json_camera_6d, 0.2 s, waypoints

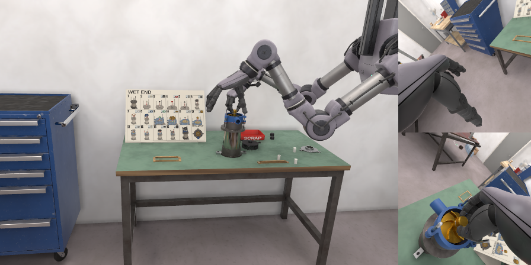R 196 -125 1724, -4 95 31, -89 11 -44, 20, tips 14 30 124, 22 65 125, 5 64 125, -11 40 62, -27 38 56. L 96 -81 1065, -4 95 30, 98 10 -17, 96, tips 15 12 123, 26 -105 124, 5 -106 125, -16 -106 122, -40 -102 103. Base. Camera 653, 4 -95 -30
{"right": {"position": [0.196, -0.125, 1.724], "rotation": [0.456, 0.289, -0.842, -0.889, 0.108, -0.445], "gripper": 0.020, "thumb": [0.014, 0.030, 0.124], "index": [0.022, 0.065, 0.125], "middle": [0.005, 0.064, 0.125], "ring": [-0.011, 0.040, 0.062], "little": [-0.027, 0.038, 0.056]}, "left": {"position": [0.096, -0.081, 1.065], "rotation": [0.194, -0.289, 0.937, 0.980, 0.096, -0.173], "gripper": 0.096, "thumb": [0.015, 0.012, 0.123], "index": [0.026, -0.105, 0.124], "middle": [0.005, -0.106, 0.125], "ring": [-0.016, -0.106, 0.122], "little": [-0.040, -0.102, 0.103]}, "base": [0.000, 0.000, 0.000]}

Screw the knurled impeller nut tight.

{"right": {"position": [0.195, -0.124, 1.723], "rotation": [-0.032, 0.299, -0.954, -0.999, -0.045, 0.019], "gripper": 0.005, "thumb": [0.016, 0.039, 0.122], "index": [0.022, 0.060, 0.124], "middle": [0.005, 0.059, 0.124], "ring": [-0.011, 0.040, 0.059], "little": [-0.027, 0.038, 0.055]}, "left": {"position": [0.096, -0.081, 1.065], "rotation": [0.194, -0.289, 0.938, 0.980, 0.097, -0.173], "gripper": 0.096, "thumb": [0.015, 0.012, 0.123], "index": [0.026, -0.105, 0.124], "middle": [0.005, -0.106, 0.125], "ring": [-0.016, -0.106, 0.122], "little": [-0.040, -0.102, 0.103]}, "base": [0.000, 0.000, 0.000]}
